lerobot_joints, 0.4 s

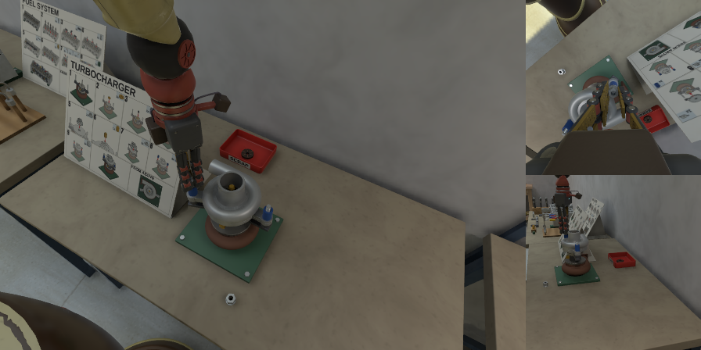R joints 22 10 45 100 0 24 -147, 459 -174 217, 0 0 -100, 82 57 0, 18. Torso joints 411. Base. Camera 115 -308 672, 63 -4 -78, 5 -99 9
{"j1.pos": 22.3, "j2.pos": 10.3, "j3.pos": 45.4, "j4.pos": 99.6, "j5.pos": 0.1, "j6.pos": 24.4, "j7.pos": -147.3, "grip.pos": 14, "t1.pos": 411.4, "forward.pos": 0.0, "left.pos": 0.0, "turn_left.pos": 0.0}

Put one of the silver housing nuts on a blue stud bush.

{"j1.pos": 22.1, "j2.pos": 10.2, "j3.pos": 45.6, "j4.pos": 99.7, "j5.pos": -0.3, "j6.pos": 23.7, "j7.pos": -124.2, "grip.pos": 0, "t1.pos": 411.3, "forward.pos": 0.2, "left.pos": -0.2, "turn_left.pos": 0.0}
